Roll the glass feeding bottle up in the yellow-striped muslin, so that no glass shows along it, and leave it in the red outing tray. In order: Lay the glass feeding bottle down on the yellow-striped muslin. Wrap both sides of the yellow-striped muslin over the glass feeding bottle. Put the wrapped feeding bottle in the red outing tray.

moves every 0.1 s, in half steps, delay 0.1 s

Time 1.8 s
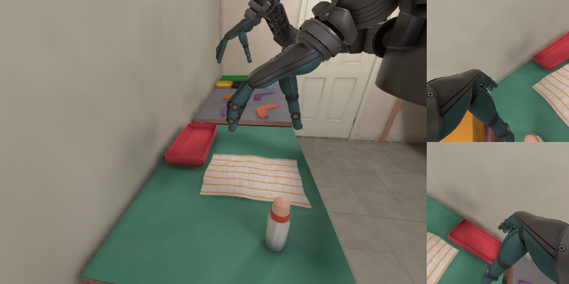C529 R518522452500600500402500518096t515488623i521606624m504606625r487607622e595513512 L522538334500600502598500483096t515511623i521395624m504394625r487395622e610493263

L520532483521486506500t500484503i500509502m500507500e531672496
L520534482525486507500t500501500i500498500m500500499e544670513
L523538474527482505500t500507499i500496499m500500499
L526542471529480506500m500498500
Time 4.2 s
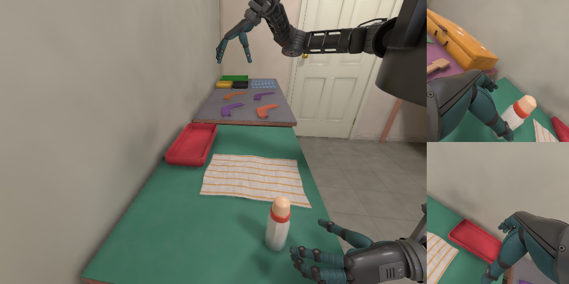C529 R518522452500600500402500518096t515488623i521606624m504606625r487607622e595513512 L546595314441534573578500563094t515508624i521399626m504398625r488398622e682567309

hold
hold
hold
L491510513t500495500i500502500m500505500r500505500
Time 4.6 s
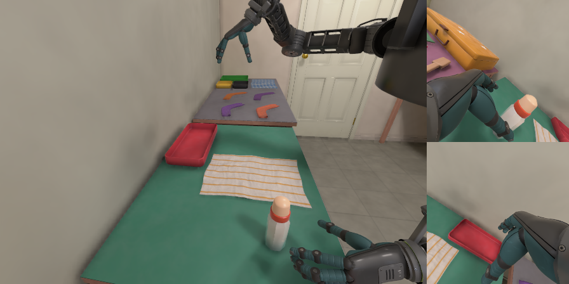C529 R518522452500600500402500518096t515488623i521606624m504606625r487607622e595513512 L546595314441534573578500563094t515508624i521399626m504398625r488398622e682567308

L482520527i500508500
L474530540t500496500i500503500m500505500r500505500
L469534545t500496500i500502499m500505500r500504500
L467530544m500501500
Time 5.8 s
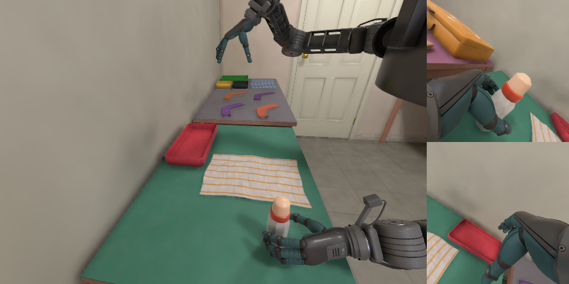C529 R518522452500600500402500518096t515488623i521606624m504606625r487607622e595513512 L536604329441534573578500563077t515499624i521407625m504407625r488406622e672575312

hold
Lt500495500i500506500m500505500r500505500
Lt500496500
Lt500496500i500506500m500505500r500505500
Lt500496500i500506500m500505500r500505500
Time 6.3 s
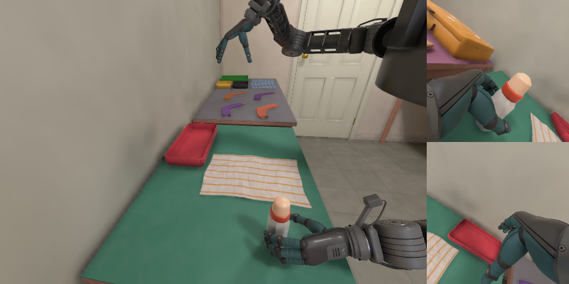C529 R518522452500600500402500518096t515488623i521606624m504606625r487607622e595513512 L536604329441534573578500563069t515496625i521413625m504412625r488411622e672575312

Lt500496500i500506500m500505500r500505500
Lt500496500i500506500m500505500r500505500
Lt500496500i500505500m500505500r500505500
Lt500496500i500505500m500505500r500505500
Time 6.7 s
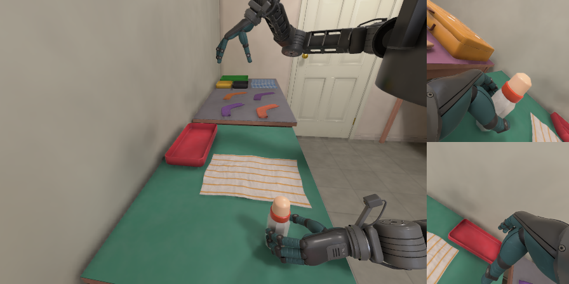C529 R518522452500600500402500518096t515488623i521606624m504606625r487607622e595513512 L536604329441534573578500563057t515491625i521420625m504418625r488417622e672575312

Lt500496500i500505500m500505500r500505500
Lt500496500i500499500m500505500r500505500
L500500500t500496500i500498500m500505500r500505500
Lt500495500i500498500m500505500r500505500
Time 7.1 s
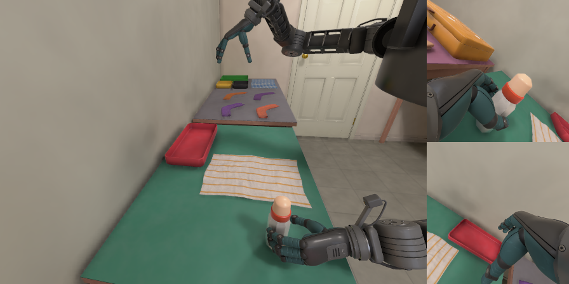C529 R518522452500600500402500518096t515488623i521606624m504606625r487607622e595513512 L536604329441534573578500563049t515487625i521421625m504424626r488424622e672575312

Lt500500499m500499500r500505500
Lt500490499i500506500m500502499r500503500
Lt501478496i500512498m500506498r500503499
Lt502470493i500516497m500509497r500504499
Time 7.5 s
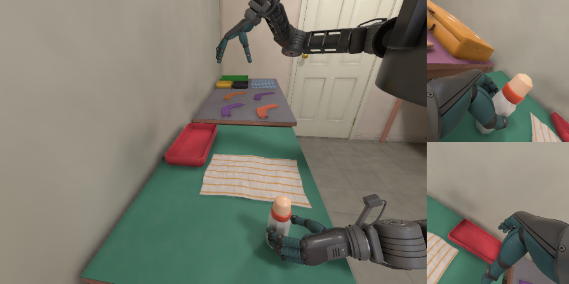C529 R518522452500600500402500518096t515488623i521606624m504606625r487607622e595513512 L536604329441534573578500563045t515485624i521424625m504425625r488426622e672575312

Lt501472494i500513498r500505499
Lt501471493i499515497m500511497
Lm500511498
hold
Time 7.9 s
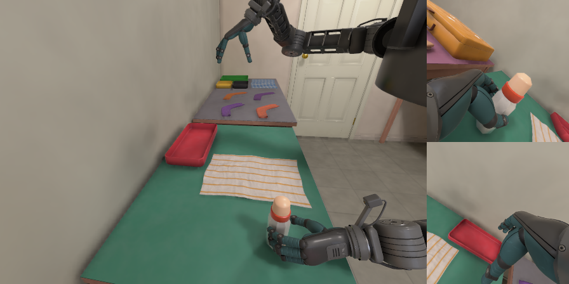C529 R518522452500600500402500518096t515488623i521606624m504606625r487607622e595513512 L536604329441534573578500563043t516484624i521425625m504426625r487427622e672575312

hold
R496510497t500511501i500489501m500488500r500488500 L500476510494504499500e502502509
R491522494 L500450522486506497500e503504515
R485534491t500513501i500487500m500488500r500489500 L497436536477510493500e497508516
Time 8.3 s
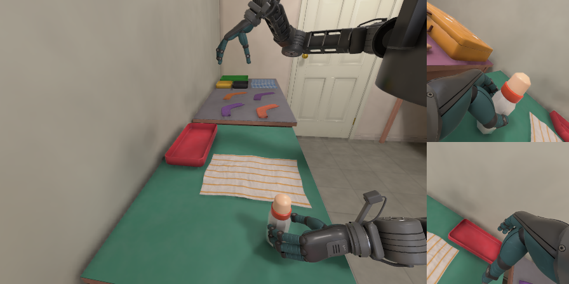C529 R517524451500600501402500518084t515497624i521596626m504597625r488597622e594514511 L536599331443538573580502561043t516484624i520425625m503426626r487427621e672575313

R484538489t500512500i500489500m500488500r500488500 L495440544471512492500e488508508
R482546486t500512500i500488500m500488500r500488500 L495458548467514491500e480508496
R480552486t500511500i500488500m500488500r500489500 L496482550465514493500e476508487
R478554486t500511500i500488500m500488500r500488500 L496498550465516493500e473512495
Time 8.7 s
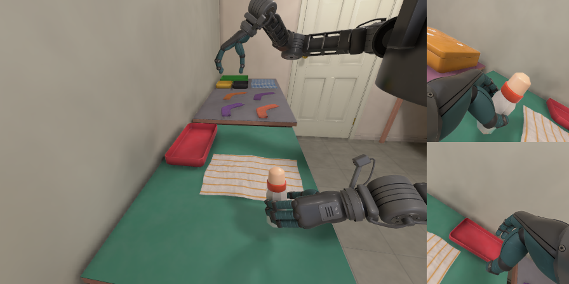C529 R514532449501600501402500518059t515510625i521583625m504584625r488584622e594516510 L535592340452556568585509553043t516484624i520425625m503426626r487427621e670577314

R478554486t500510500i500489500m500488500r500488500 L496502552467516491500e470516506
R478554486t500509500i500495500m500495500r500495500 L496502552467516491500e467518512
R478554486t500503500i500497500m500496500r500496500 L498502553467514491500t500471493r501504499e463518511
R479556484t500499500i500499500m500499500 L498502553467514491500
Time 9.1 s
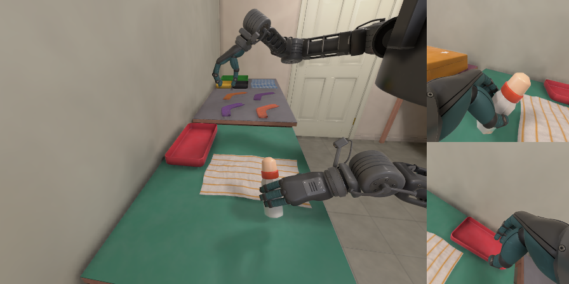C529 R509544446501600500402500518035t515521625i521571625m504572625r488573622e593521507 L535593350463574556591516539043t516484624i520425625m503426626r487427621e664580315

R479554484t500503499i500496499m500497499 L496502552467514491500
R476554485t500501500i500499500m500499500 L496502552467516491500
R478554486t500505500i500498500m500499500 L495502554467516491500
R479554484t500501500i500502500m500501500 L495504554465514491500
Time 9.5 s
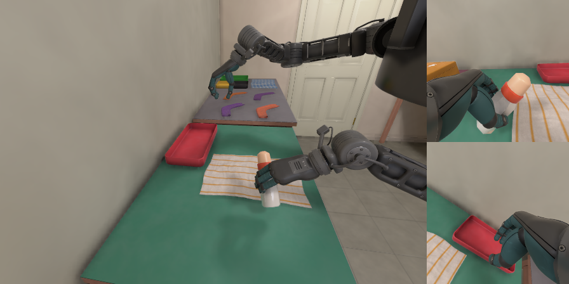C529 R505555443501600500402500518032t515523624i521569625m504570625r488571622e591525504 L535594361473588540595518525043t515484624i520426625m503426626r488427621e655584317

R479556484i500501500 L497504555465514491500
R478554486t500499500 L497504555467516491500
R478554486500502502500e496526477 L497504555467516491500
R479554484e497528475 L497506555467514491500
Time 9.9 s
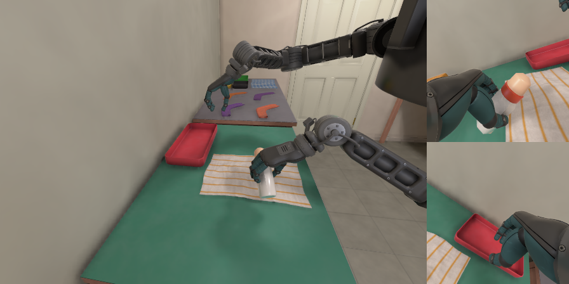C529 R500567440500600500402500518031t515524624i521570625m504571625r488571622e590529500 L535596372482597518598517510043t515484624i520425625m503426626r488427621e642587321

R478554486 L497504555467514491500e428504514
R478554486500500500500 L497504556467516491500e417498506
R478554486 L495506554467516491500e423496517
R480550486 L495510554467514491500e435496532
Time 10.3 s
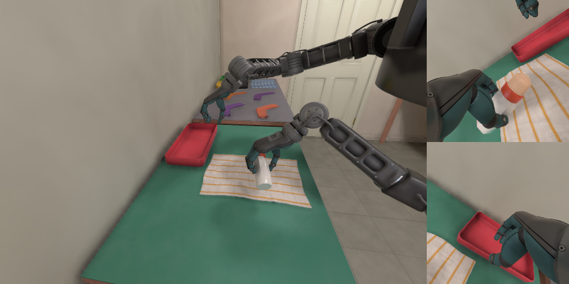C529 R495580436500600500402500519032t515524624i521570625m504571625r488571622e588535492 L534598383489599492599511494043t515484624i520425625m504426626r488427621e623587326

R484546489 L499516555469514492500e435492530
R486538489 L500532551471514492500e440488517
R486532489 L498548540475512493500e458490516
R489524492 L499550528483508495500t499471492m501511496e478494516
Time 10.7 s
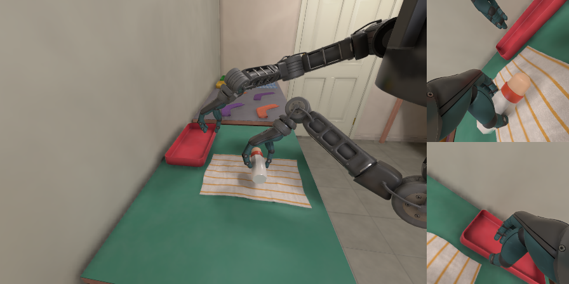C529 R492588433500600500402500519032t515524624i521570625m504571625r488571622e587538487 L534604393493596471599503483043t515484624i520425625m504426626r488427621e612585331

R495518495 L500540522489506496500e482496509
R496510499 L500524510e486496499
hold
hold
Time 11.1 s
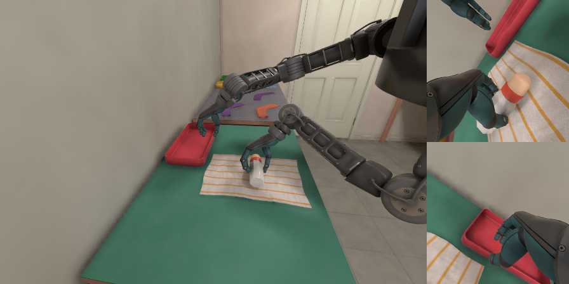C529 R491591433500600500402500519032t515524624i521570625m504571625r488571622e587538486 L534610395493594466598500481043t515484624i520425625m504426625r488427621e609585332

hold
L500498502
R500500500 L499502504
L499504506
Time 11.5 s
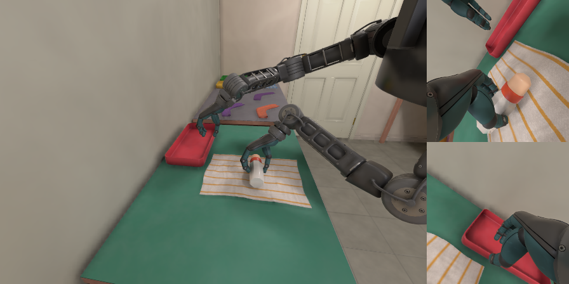C529 R491591433500600500402500519032t515524624i521570625m504571625r488571622e587538486 L534610396493594467598500481043t515484624i520425625m504426625r488427621e609585332

L500508508
L498508508
L499508506e492498500
L499506504e487496495
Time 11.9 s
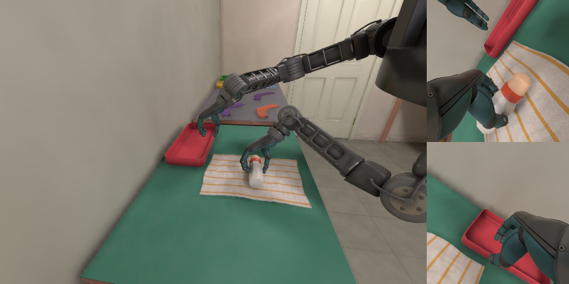C529 R491591433500600500402500519032t515524624i521570625m504571625r488571622e587538486 L534612397494594467598500481043t515484624i520425625m504426625r488427621e609585333

L500508502e491496494
L500510502
L500510502
L500510500
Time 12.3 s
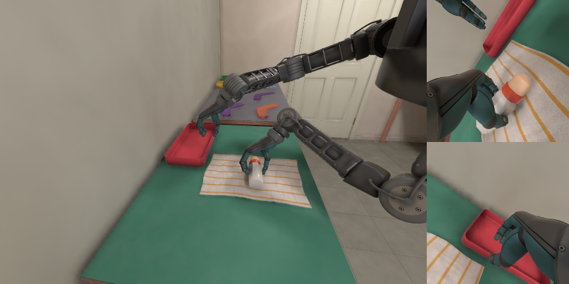C529 R491591433500600500402500519032t515524624i521570625m504571625r488571622e587538486 L534614398493594467598500481043t515484624i520426625m504426625r488427621e608584332

L500498500i501514497r500503500
hold
hold
hold
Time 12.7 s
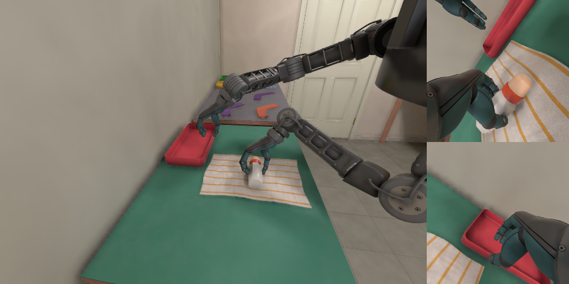C529 R491591433500600500402500519032t515524624i521570625m504571625r488571622e587539486 L534614398493594467598500480043t514484624i522426625m504426625r488427621e608584332

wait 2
L500500500t500480496i499509498m500507498r500502500
Lt500495500i500502500m500502500r500501500
Lt500502500i500499500m500499500r500498500
Lt500503500i500497500m500497500r500496500
Lt500505500i500493500m500493500r500492500
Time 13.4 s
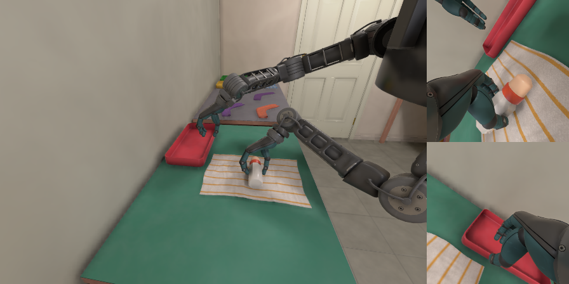C529 R491591433500600500402500519032t515524624i521570625m504571625r488571622e587538486 L534614398493594467598500481047t515487624i521425625m504425625r488426621e608584332

Lt500509500i500489500m500489500r500488500
Lt500506500i500492500r500491500
Lt500502500
Lm500499500
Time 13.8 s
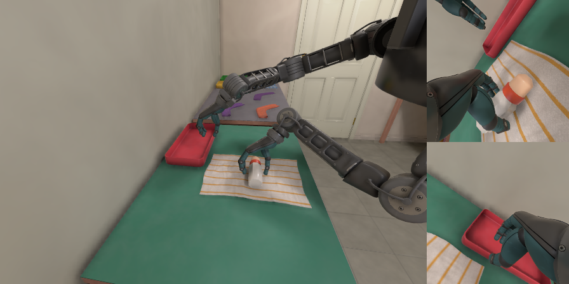C529 R491591433500600500402500519032t515524624i521570625m504571625r488571622e587539486 L534614398493594467598500481064t515494624i521415625m504415625r488414622e608584332

hold
L500494500t501499500
L502472500
L498446500t500491500i500509500m500508500r500508500
L491424496t500487500i500513500m500512500r500512500
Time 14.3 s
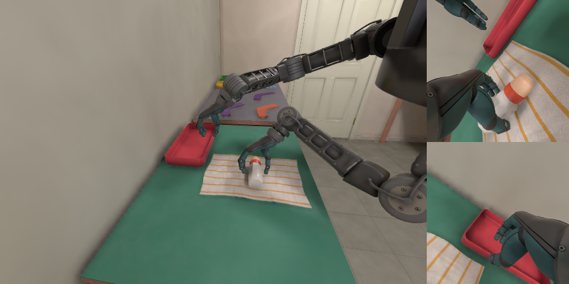C529 R491591433500600500402500519032t515524624i521570625m504571625r488571622e587539486 L534612397494594467598500481064t515493624i521414625m504414625r488413621e607584332

R504500499 L474422489504500499500t500488500i500512500m500512500r500512500
R517506497 L443450477513500498500t500491500i500505500m500505500r500505500
R534512494 L417482465519500496500t500498500i500504500m500505500r500505500
R548520493 L404502459520498494500t500498500r500503500
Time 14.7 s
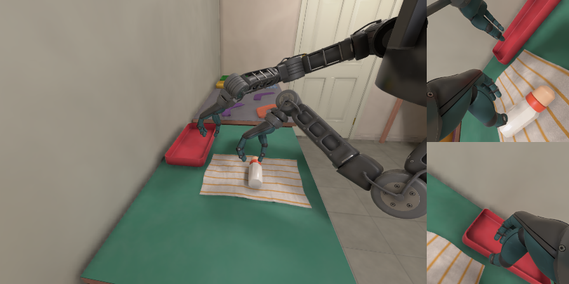C529 R492591432500600500402500519032t515524624i521570625m504571625r488571622e587539487 L528598396494596471598500480038t515480624i521428625m504426625r488426622e602582333

R554528492 L402506460521500496500t500497500m500502500
R546540495 L401506462521500496500t500499500m500501500
R532546494 L406510461521500496500t500499500
R517550495 L415522465519500498500
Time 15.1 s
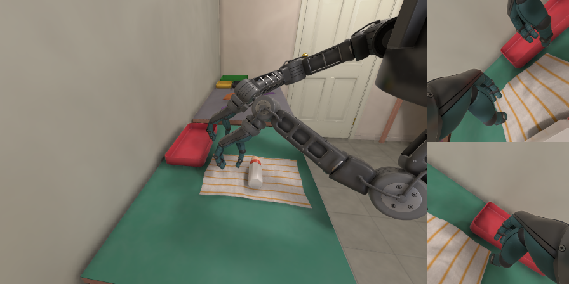C529 R503599431500600500402500519032t515524624i521570625m504571625r488571622e592544492 L505599387499599487598498481032t515477624i521430625m504430625r488429622e594578331

R507548497 L430536470516500499500
R504550501 L451550480513500498500
R502546500 L470554486
R500536500 L483548493504500501500
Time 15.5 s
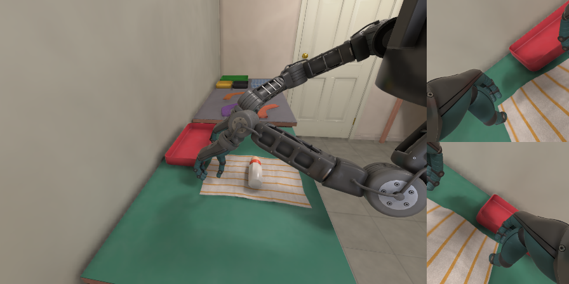C529 R505608430500600500402500519032t515524624i521570625m504571625r488571622e593547491 L493606382501600498598498481032t515477624i521430625m504430625r488429622e591576331

R500524500 L489536496
L494518497
L498504500
L500500500
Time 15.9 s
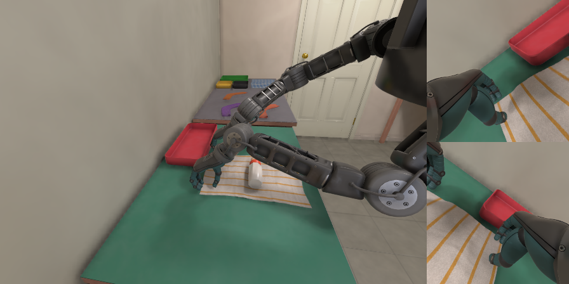C529 R505613431500600500402500519032t515524624i521570625m504571625r488571622e594549490 L490613381501600499598499481032t515477624i521430625m504430625r488429622e591576331

hold
R498504500 L502504500
R498516498 L501516504
R500524498 L503524505
R502524498 L504522503
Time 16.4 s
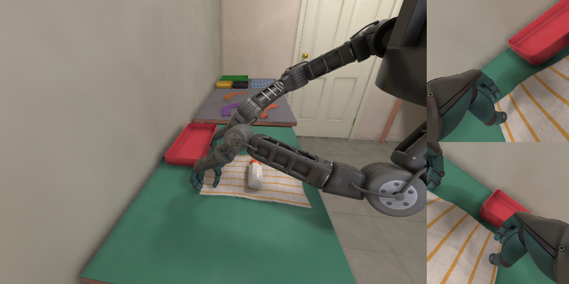C529 R505615430500600500402500519032t515524624i521570625m504571625r488571622e594549489 L490615381501600499598499481032t515477624i521430625m504430625r488429622e592577331

R500518500 L502518502
R500514498 L500514502
R500516500 L500514500
R504518501 L502518498i500499500m500499500
